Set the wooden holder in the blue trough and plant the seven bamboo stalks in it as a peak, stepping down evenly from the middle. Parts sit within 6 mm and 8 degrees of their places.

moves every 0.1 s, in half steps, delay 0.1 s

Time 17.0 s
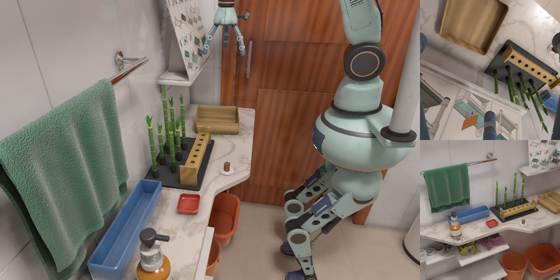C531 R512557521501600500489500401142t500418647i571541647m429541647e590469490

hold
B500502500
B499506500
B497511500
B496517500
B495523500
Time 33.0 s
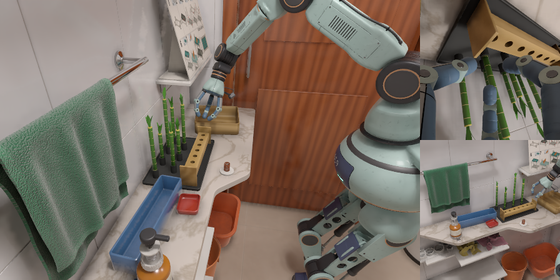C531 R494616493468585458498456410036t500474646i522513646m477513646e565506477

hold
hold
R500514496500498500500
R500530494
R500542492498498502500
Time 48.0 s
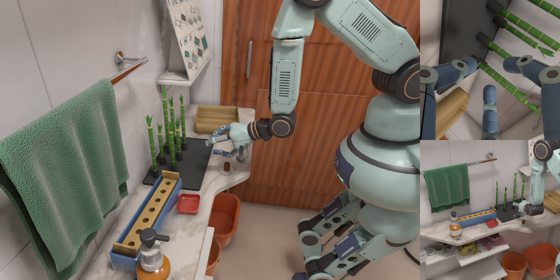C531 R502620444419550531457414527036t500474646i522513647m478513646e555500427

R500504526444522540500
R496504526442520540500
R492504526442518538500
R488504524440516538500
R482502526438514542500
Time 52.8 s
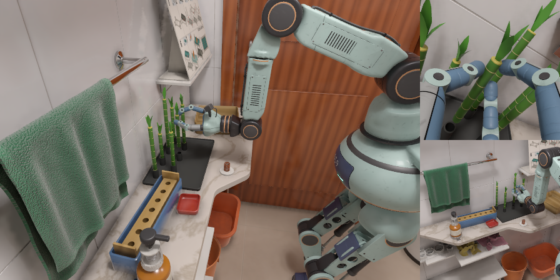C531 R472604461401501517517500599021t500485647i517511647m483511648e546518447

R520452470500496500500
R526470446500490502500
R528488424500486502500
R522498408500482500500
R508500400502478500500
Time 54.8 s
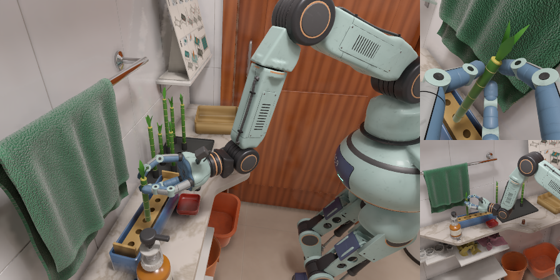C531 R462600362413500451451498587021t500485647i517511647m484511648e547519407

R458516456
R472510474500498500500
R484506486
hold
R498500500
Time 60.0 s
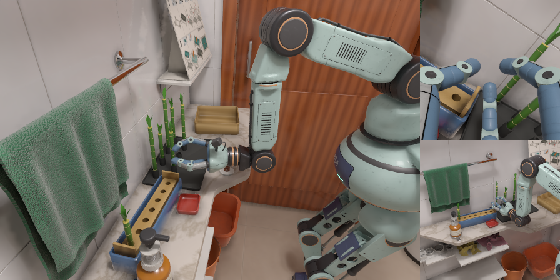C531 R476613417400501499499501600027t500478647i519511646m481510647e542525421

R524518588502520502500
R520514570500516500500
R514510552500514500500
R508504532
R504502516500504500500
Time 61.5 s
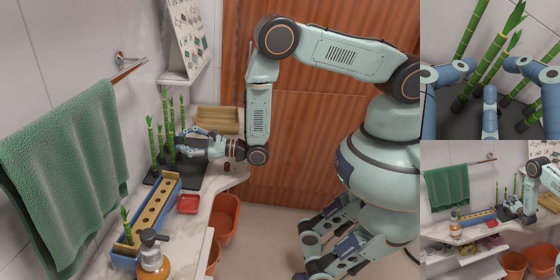C531 R475617442401501517517500599035t500475646i522513646m478513647e540529432

R476500502
R486500502
R494500502
hold
hold
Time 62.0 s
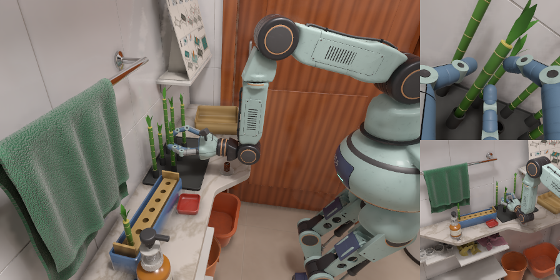C531 R469618443401501517517500599035t500475646i523513646m478513647e540530433

Rt500502501i498499501m502499501
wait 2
Rt500502501i498499500m503498500
Rt500502501i497499500
Rm503498499
Rt500503500i497498499
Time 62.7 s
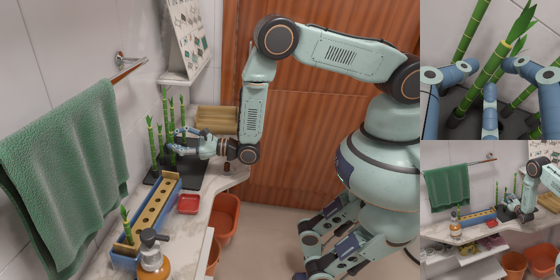C531 R469618443401501517517500599029t500477648i520511647m481511647e540530433

Rt500503499
Rt500504500m501499500
Rt500504500
hold
Rt500505499i499500500
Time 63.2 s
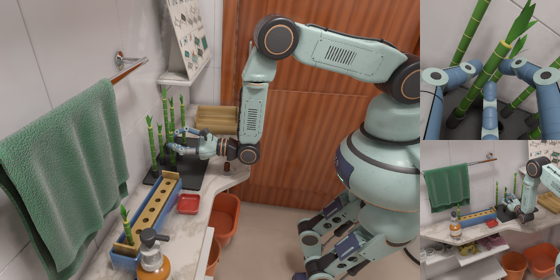C531 R469618443401501517517500599023t500482648i517510647m483510647e540530433

R500498500t500507497i498499500m501499499
R500482500t500507497m502499499
R500462500t500507497i499497500m502498499
R500444500t500507497i499496500m502496499
R500436498i499495499m502495499
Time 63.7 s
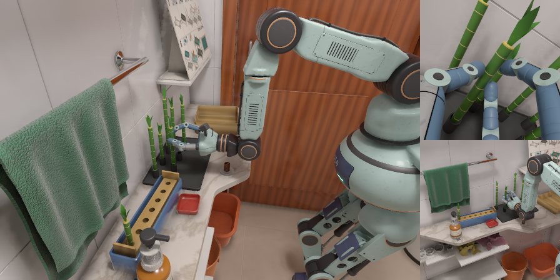C531 R469612443401501517517500599021t500485647i517511647m483511647e541526433

R502430498
R506430496
R520442488
R536456478500498500500
R552476462500496500500
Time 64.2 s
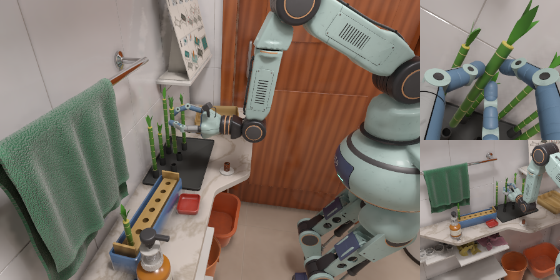C531 R472595441401501517517500599021t500485647i517511647m483511647e549509432

R560492448502492502500
R546500430502488502500
R524500412500486500500
R498500402500484500500
R482502398500482502500
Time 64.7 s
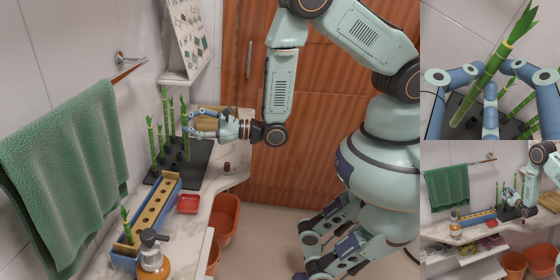C531 R483593422400501507507499600021t500485647i517511647m483511647e551505423

R470502400500480502500
R466500402500480500500
R464500402500480500500
R462502400500480500500
R460506404500480500500
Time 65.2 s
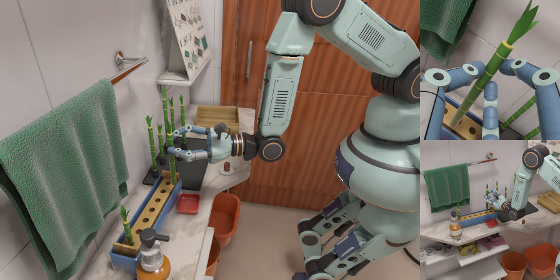C531 R475593394401500490490499599021t500485647i517511647m483511647e552507411

R458510408500482500500
R452516414502484500500
R448522420502486500500
R452524436500488500500
R462522454500492498500
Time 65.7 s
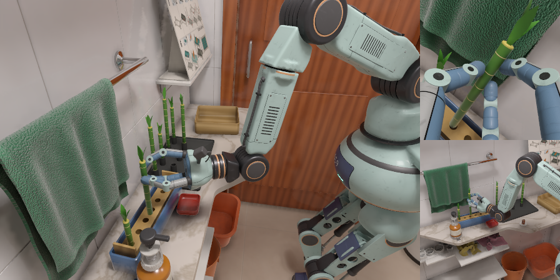C531 R463597370403500475475498597021t500485647i517511647m483511647e551515402

R474516474500496498500
R484510486
R494504496500498500500
R498502500
hold
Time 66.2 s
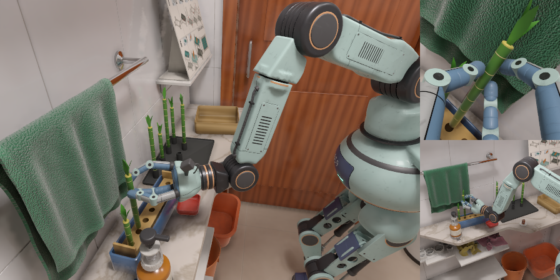C531 R458600365404500472472498596021t500485647i517511647m483511647e549520400

hold
R502504500498500500500
R502510500496500502500
R500516500496500502500
R500520500
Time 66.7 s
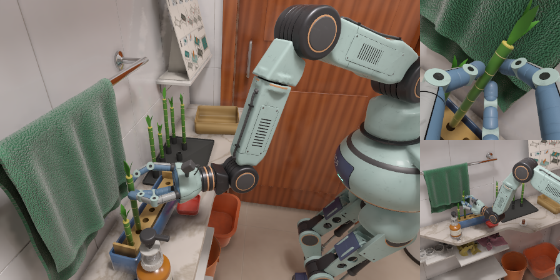C531 R458602365404499472472500596021t500485647i517511647m483511647e548522400

R500526500
R500536500
R500544502
R500546502
R500538500
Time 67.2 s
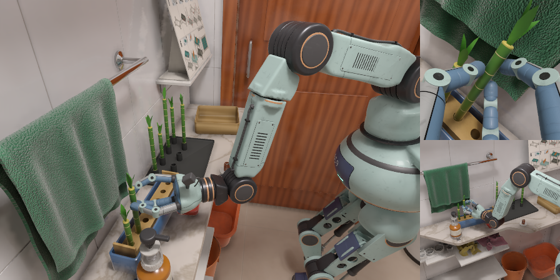C531 R458611365404499472472500596021t500485647i517511647m483511647e546529399

R500526500
R500518500
R500514500
hold
hold
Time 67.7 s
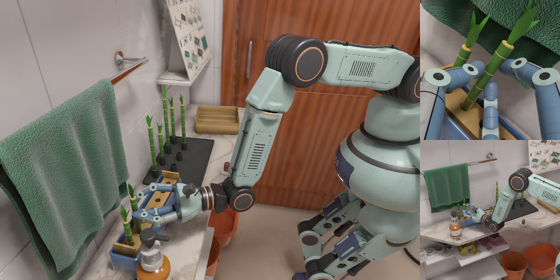C531 R458617365404499472472500596021t500485647i517511647m484511647e545536398

Rt500504498i499497499m501497499
Rt500501500i500499500m500499500
Rt500499500i501501500m499501500
Rt500497500i503502500m497502500
Rt500495500i505503500m495502500
Rt500489499i507503499m492503500
R510500504t500492499i503501499m496501499
R522500510
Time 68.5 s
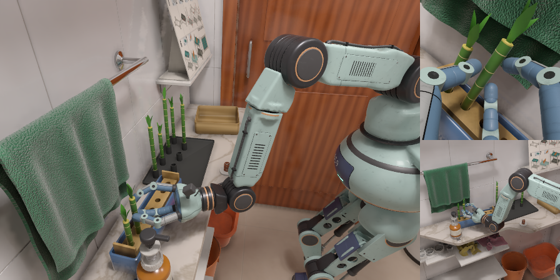C531 R458617365404499472472500596032t500478647i522514647m479513647e545536398

R540500516m500499500
R554502526
R566502544500504500500t500501500
R570502564500506500500
R566502580500508500500
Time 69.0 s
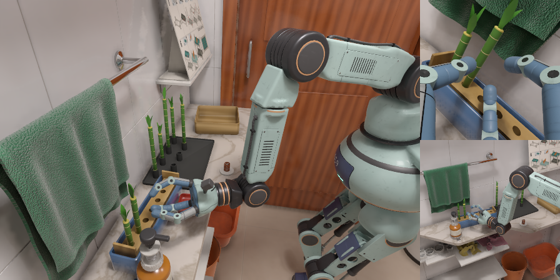C531 R470617371404499473473500596037t500474646i523514647m477513647e545532400

R558502588500510500500
R546502596500512502500
R534502602500514502500i500499500
R526502606500514500500
R520500610500514500500
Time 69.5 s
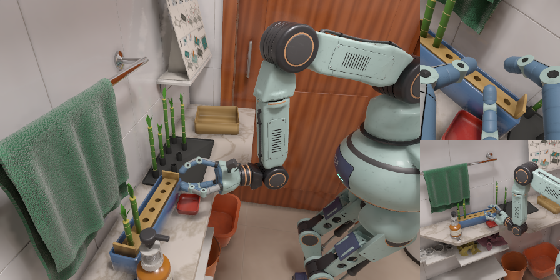C531 R484618396402499482482500598036t500474646i523514647m477513647e542531410

R516500610500514500500
R514502608500514500500
R514500608500514500500
R514502606500514500500
R512500606500514500500
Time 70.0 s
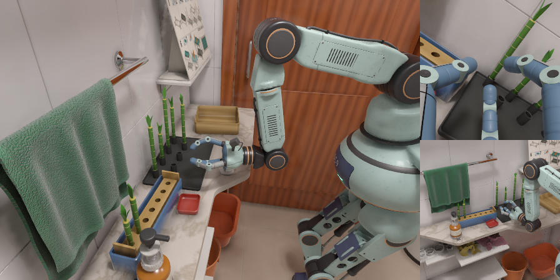C531 R488618426400500495495501600036t500474646i523513647m477513647e540531431

R512500608500516500500
R510500610500516500500
R506502610500514500500
R500500606500514500500
R494500602500512498500
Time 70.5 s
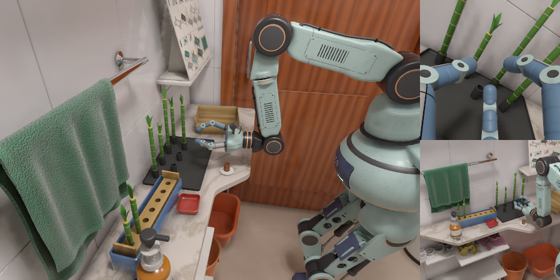C531 R491618455400500508508501600036t500474646i523513647m477513647e542531452

R490500584500510498500
R488500568500508500500
R490500544500506500500
R494500526
hold
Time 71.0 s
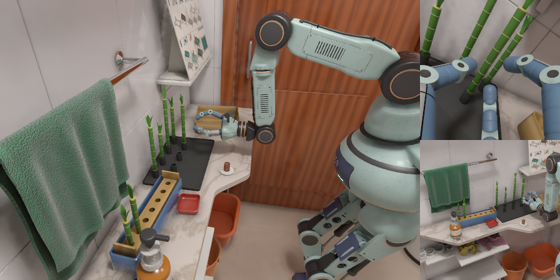C531 R488618476401500516516501599036t500474646i523513647m477513647e547531464

R498500502
hold
hold
R488500502502502500500
R474498506
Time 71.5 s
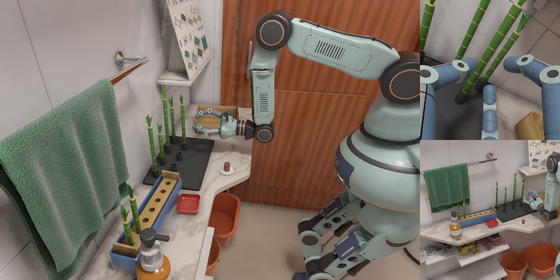C531 R487618478401500517517501599036t500474646i523513647m477513647e547530465

R466498508
R462496508500500498500
R464498506
R468500504
R476500504
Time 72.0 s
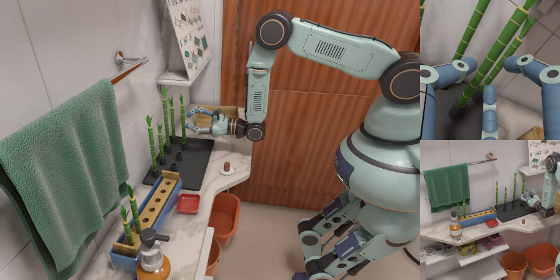C531 R479618479402501517517499598036t500474646i523513647m477513647e546530463

R486500504
R494500502
hold
hold
Rt500502501i498499501m502499501
hold
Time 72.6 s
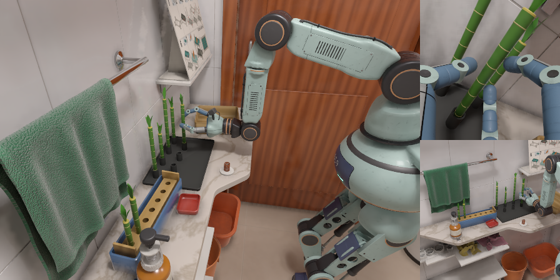C531 R475618480402501518518499598036t500474647i523513647m477513647e546530463

Rt500502501
Rt500502501i497499500m503498500
Rt500502500i497499499m503498499
Rt500502500i497498499m504498499
Rt500503500i497498499
Rt500503500
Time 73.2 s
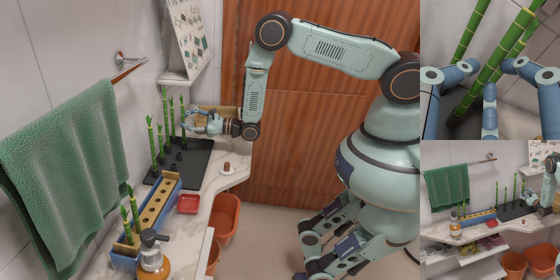C531 R475618480402501518518499598027t500478648i519511647m482510647e546530463

Rt500503500i498499500
Rt500504499
Rt500504499
Rt500504499
R500498500t500504499i499499500
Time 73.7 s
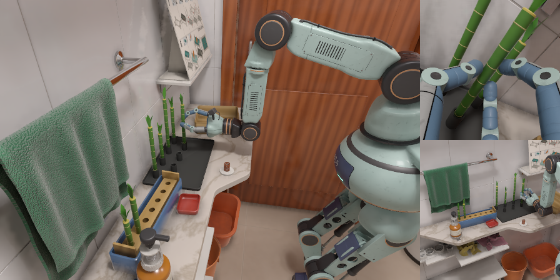C531 R475618480402501518518499598022t500483648i517510647m483510647e546530463

R500486500t500504499i499498499m501498499
R500474500t500504499i498497499m501497499
R500474498t500504499i498496499
R500482498502500500500t500505499i498495499m501496499
R502492494506500502500t500506498
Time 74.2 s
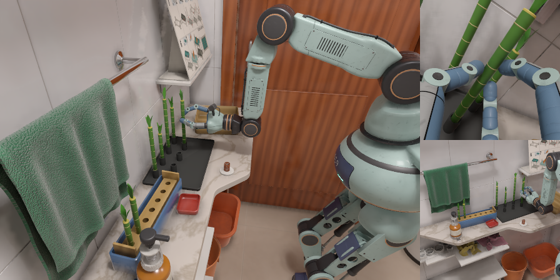C531 R475613480402501518518499598021t500483648i516510647m483510647e547526462

R502498490510500502500
R502498486512500502500
R502492486512500504500
R502484490508500502500
R502476494
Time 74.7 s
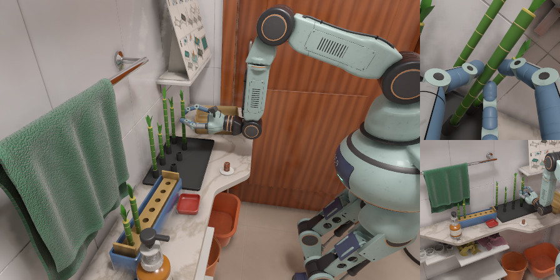C531 R476611477402497517518491598021t500484648i516510647m483510647e546526461

R502478492496500500500
R504482484492500498500
R510478472488500498500
R516472460486498498500
R526458450490496498500
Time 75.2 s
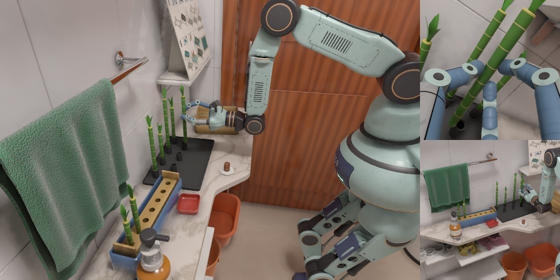C531 R477605472402500517517497598021t500484648i516510647m483510647e548520457

R532448440496492500500
R528452424500490500500
R516464408500488500500
R506478400500486500500
R500490398500484502500
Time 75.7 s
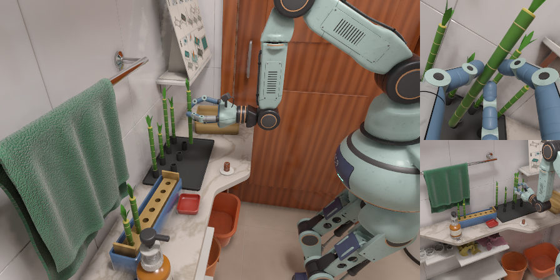C531 R484594452400501509509500600021t500484648i516510647m483510647e552507446

R496496396500482502500
R492498396500484500500
R492500396500484500500
R492500396500482500500
R492500396500482500500
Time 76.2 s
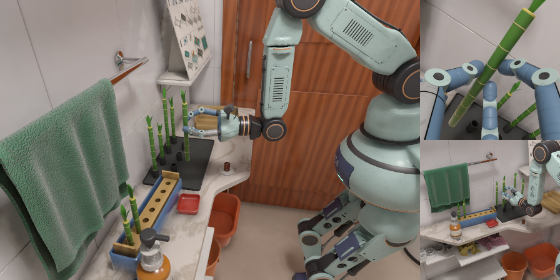C531 R483593423400501494494500600021t500484648i516510647m483510647e551505431

R490500396500484500500
R484504396500484500500
R476506402500484502500
R464510404500486500500
R452514410500488500500
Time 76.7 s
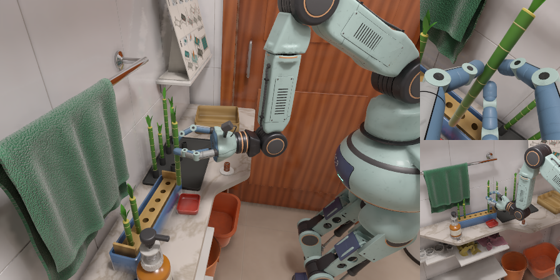C531 R478594395402500480480499598021t500484648i516510647m483510647e551507416

R442518422502490500500
R436522432502492500500
R442520450500494500500
R452516464
R468510480500498498500
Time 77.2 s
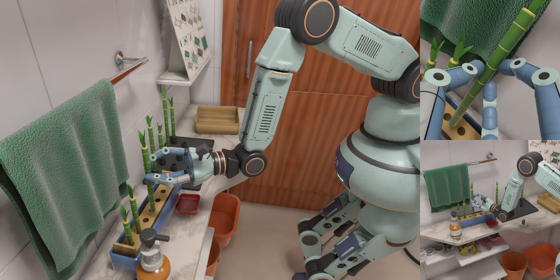C531 R463599377404500473473499596021t500484648i516510647m483510647e549516407

R482506490500498498500
R492502496
hold
hold
R500506502498500502500
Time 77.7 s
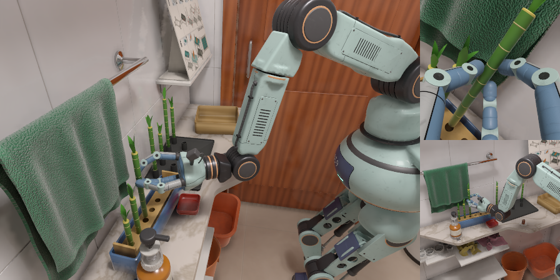C531 R460600374404500472472499596021t500484648i516510647m483510647e548518406

R500514504
R500520502498500502500
R500520502
R500528500
R500536500
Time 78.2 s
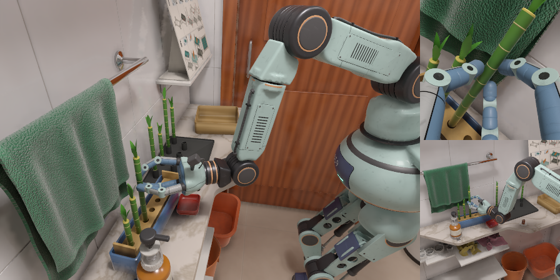C531 R460606375404499472472500596021t500484648i516510647m483510647e546524405

R500544500
R500544500
R500536500
R500526500
R500518502
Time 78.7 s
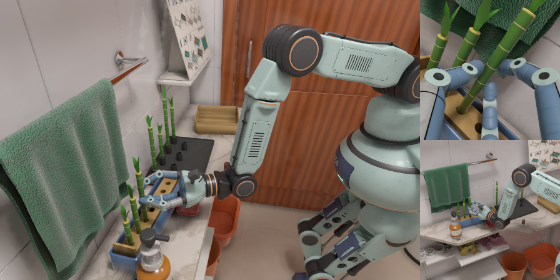C531 R460615374404499472472500596021t500484648i516510647m483510647e544532404

R500512502
R500506500
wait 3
Rt500503499i499498499m500500501
Rt500501500i499500500m499500500
Rt500498500i502501500m498501500
Rt500496500i504502500m496502500
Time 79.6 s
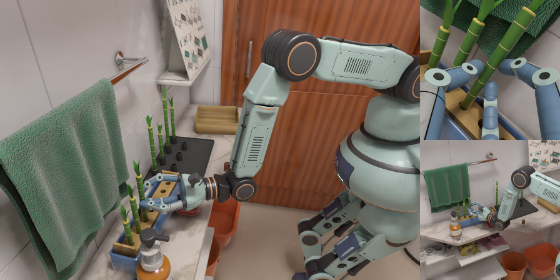C531 R460617375404499472472500596022t500483649i517510647m483510647e543534404

Rt500488499i509504500m491505500
R502500500t500490499i507504500m493503500
R510500504t500495499i502501500m498501500
R522500508t500500499
R536500516
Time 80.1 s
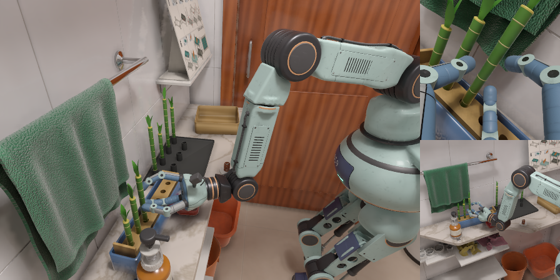C531 R462617375404499472472500596039t500472647i524514647m476514647e543534404

R550500528
R558502548500502500500t500501500
R560502568500504500500
R558502582500504500500
R556502588500506500500
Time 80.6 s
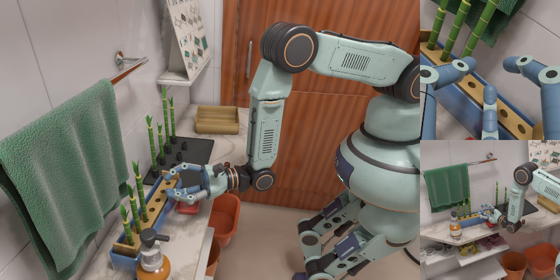C531 R476618388403499474474500597036t500474647i523513647m478513647e542531409

R548502594500508502500
R538500600500510502500
R522502604500512500500
R508500606500516500500
R494500606500518500500
